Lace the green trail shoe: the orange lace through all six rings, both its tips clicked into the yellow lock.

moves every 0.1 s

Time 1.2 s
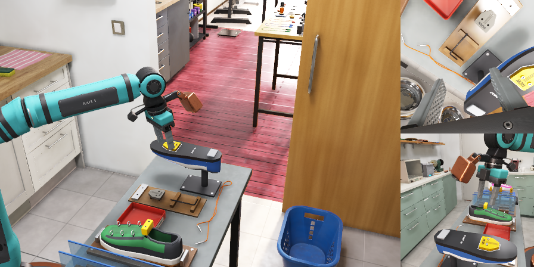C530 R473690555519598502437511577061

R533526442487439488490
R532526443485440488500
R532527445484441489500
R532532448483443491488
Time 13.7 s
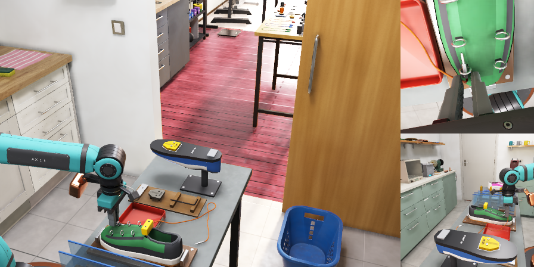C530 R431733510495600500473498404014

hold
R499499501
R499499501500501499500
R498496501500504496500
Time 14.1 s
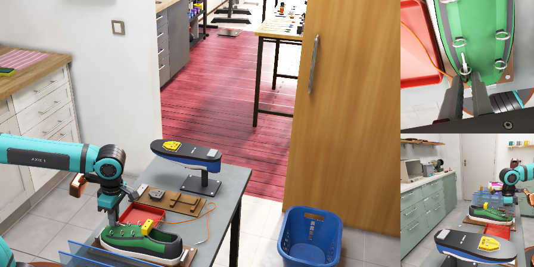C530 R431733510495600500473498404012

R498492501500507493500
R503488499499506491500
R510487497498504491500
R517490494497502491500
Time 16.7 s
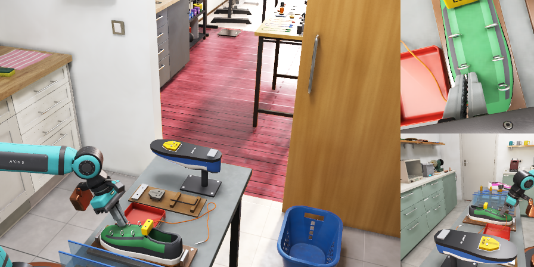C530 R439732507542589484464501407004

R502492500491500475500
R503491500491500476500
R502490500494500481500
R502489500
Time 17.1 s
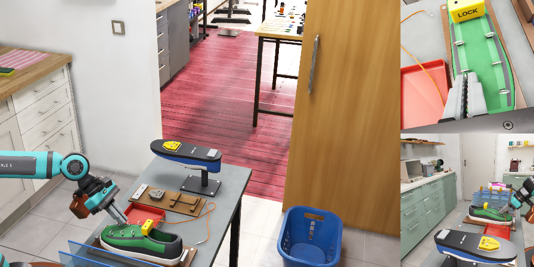C530 R440729507561576477464501407004

R503486499500500499500
R505483498502500507500
R511479496505500515500
R517478493507500519500
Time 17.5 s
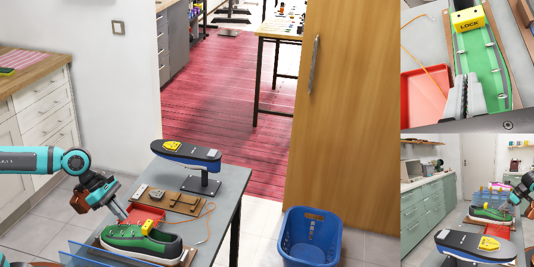C530 R441725506559577478464501407004

R524479490508500522500
R529481488508500522500
R532483486508500522500
R535484485508500522500
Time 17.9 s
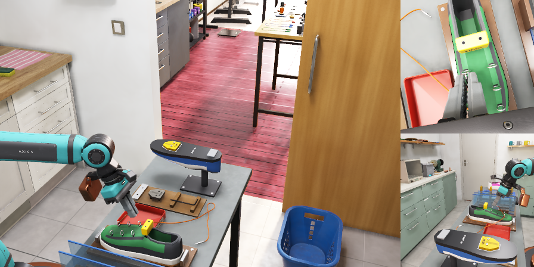C530 R451718502536592487464501407004

R539490484507500519500
R540497484505500515500
R532505487
R521509492
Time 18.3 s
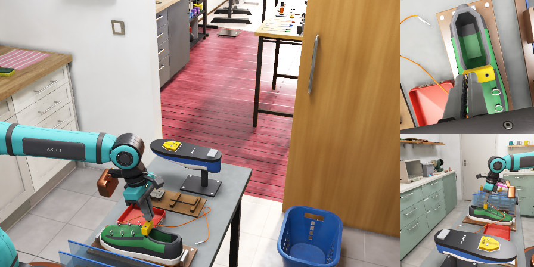C530 R463717497521598493464501407004

R509508496500500501500
R503504499500500500511
hold
R499500500
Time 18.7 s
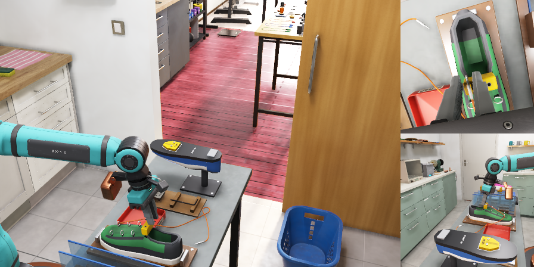C530 R464719496520598493464501407015

hold
R497499500500500501500
R492499503502499505500
R486499505504499511500
R480500507505498516500
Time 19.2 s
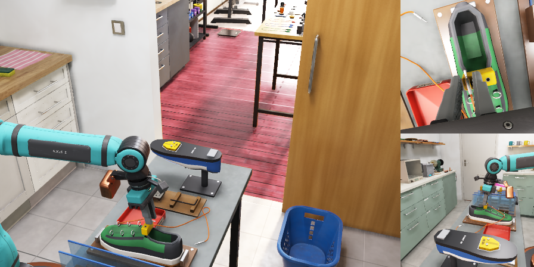C530 R462719497514599496465501406015

R479499507505498517500
R483499506504498513500
hold
hold
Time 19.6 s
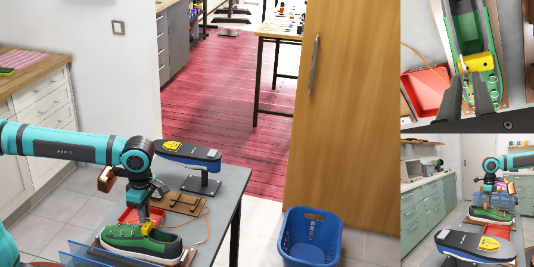C530 R457719499501600500466500406015

hold
hold
R499500500
R498501500
hold
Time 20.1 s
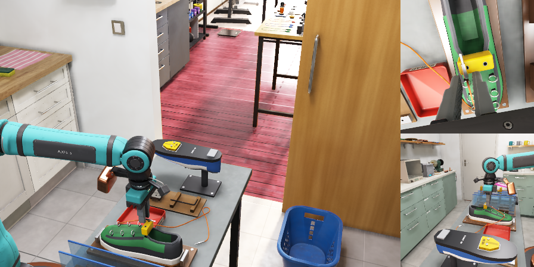C530 R457719499500600500467500406015

hold
hold
R499499500500500500484
hold
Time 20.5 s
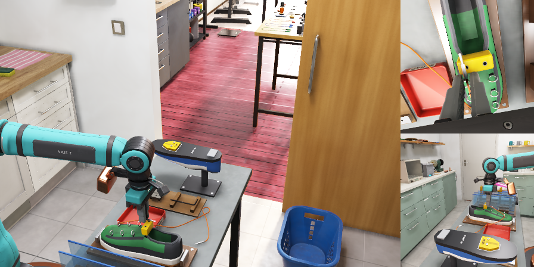C530 R457720499500600500467500406010

hold
hold
R498497503
R496493507
R494492518
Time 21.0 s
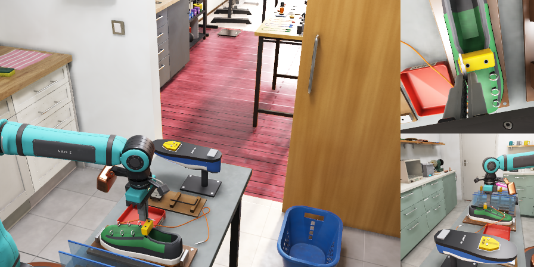C530 R457719500500600500466500406004

R492496531
R489505543
R485513549
R477519546501500501500
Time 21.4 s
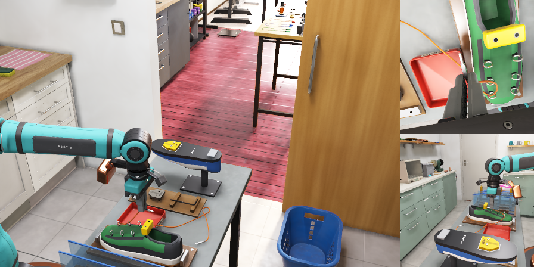C530 R454720511500600499466500406004

R467522537502500502500
R457521521502500503500
R451516502
R452510485501500502500
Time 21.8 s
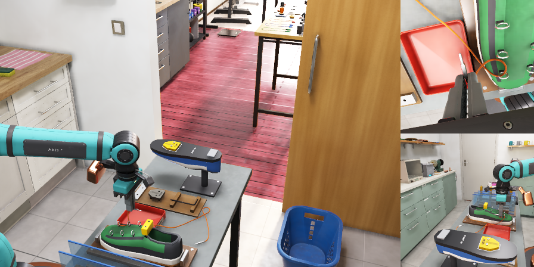C530 R443727520498600501466500406004

R460506473501500502500
R473505470
R485505475500501502500
R494505484
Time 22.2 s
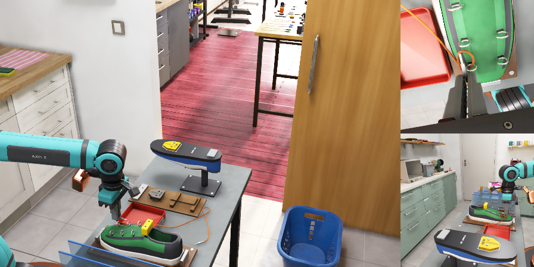C530 R432729511496600502466501406004

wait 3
R499499500
hold
hold
R502499499
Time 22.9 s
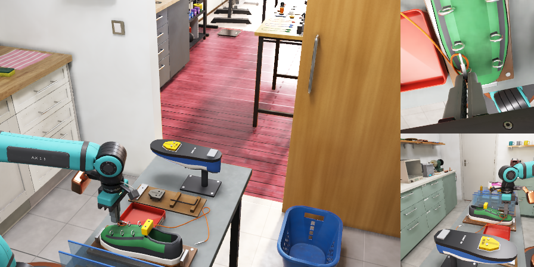C530 R432730510496600502466500406004

R505500498
R508500497
R510500497
R510500497
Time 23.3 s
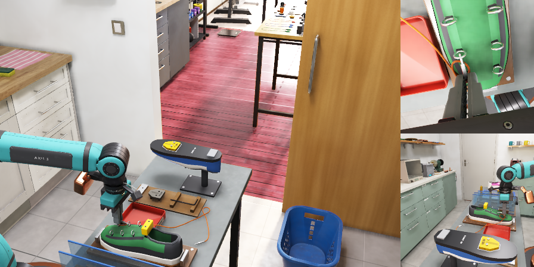C530 R434730509496600502466500406004

R510500497
R510500497
R509499497
R508499497
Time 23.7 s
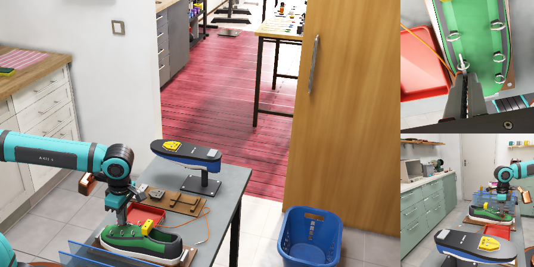C530 R438730508496600502466500406004

R506499498
hold
hold
hold
hold
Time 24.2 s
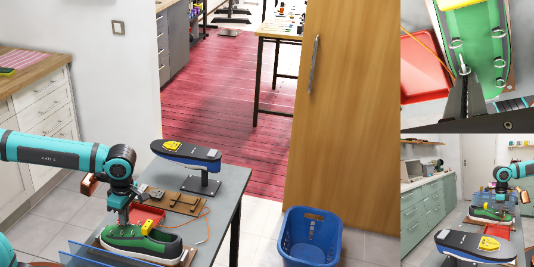C530 R440730507496600502466500406004

R499499500500500500510
R499499500500500500508
hold
hold
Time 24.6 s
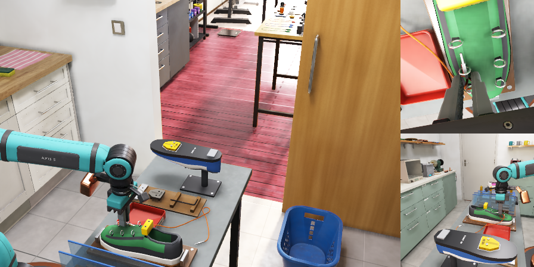C530 R440730507496600502466500406012

R498497500499500498500
R497494500499499496500
R500490500498499493500
R507487498497499492500
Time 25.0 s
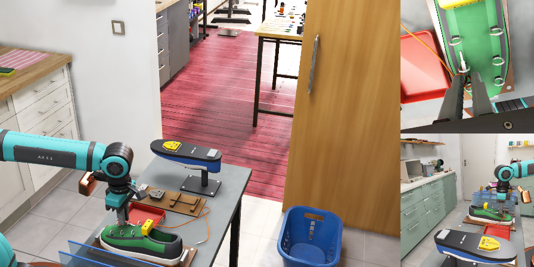C530 R439729507499600501466500406012

R514488496497500491500
R519491494497500491500
R518498494497500492500
R513506495498500493500
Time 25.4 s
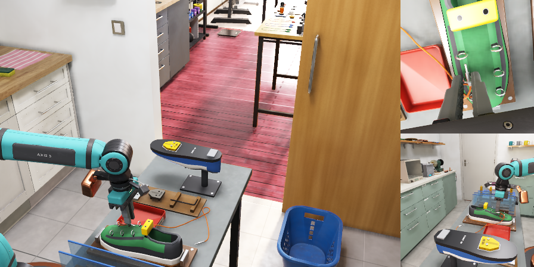C530 R445726505509600497466500406012

R507510497
R503511498499500497500
R501507499
R500504500
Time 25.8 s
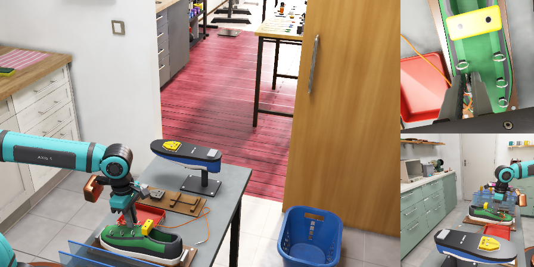C530 R447730504512599496466500406012

hold
hold
R499499500500500500488
hold
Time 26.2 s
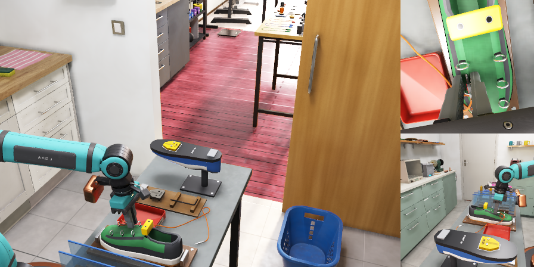C530 R447730505512599496466500406011

hold
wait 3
R500498500499500496500
R500498500497500492500
R501497500496500488500
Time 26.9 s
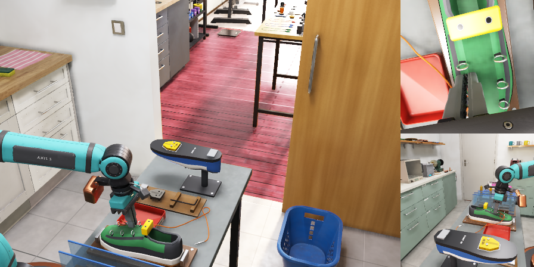C530 R447730504513599495466500406005

R500497500495500486500
R502496499495500483500
R502495499493500479500
R503494499492500476500
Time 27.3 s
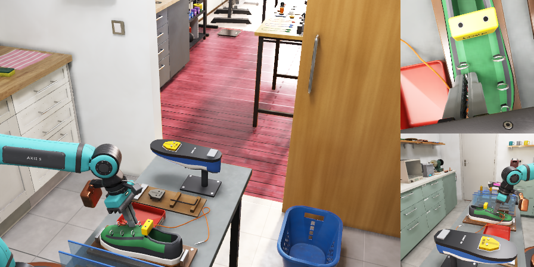C530 R448729504528595490466500406005

R502493500492500475500
R502492500492499475500
R502490500492499476500
R502489500494499481500
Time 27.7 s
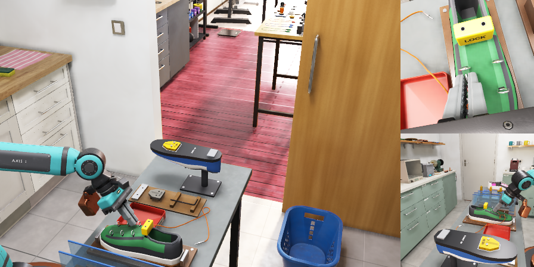C530 R449728504552583481466500406005

R502488500
R503487499500500499500
R504483498502500507500
R506481496505501514500
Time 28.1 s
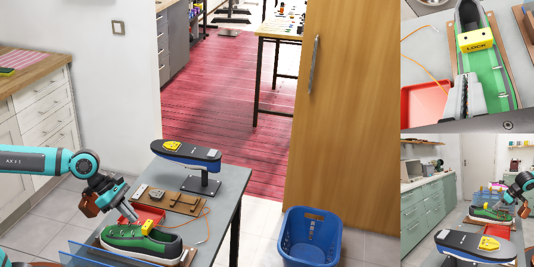C530 R450724503562576479467500406005

R509481495506500519500
R512483494507500522500
R514485494507500522500
R515487493508500522500
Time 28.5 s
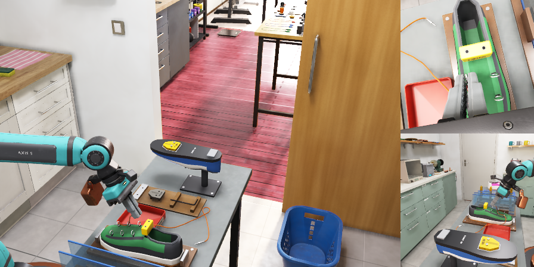C530 R453718501543589485467500406005

R516490491507500522500
R523495489506500520500
R528500488505500516500
R526506490
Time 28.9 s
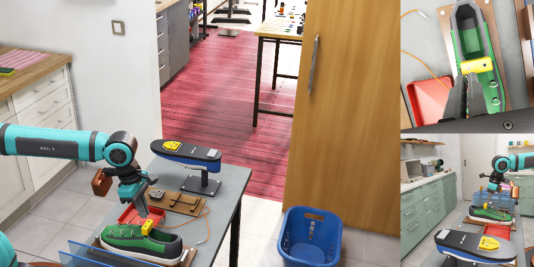C530 R458716499524597492467500406005

R517509493
R508508497
R502505499500500500511
hold
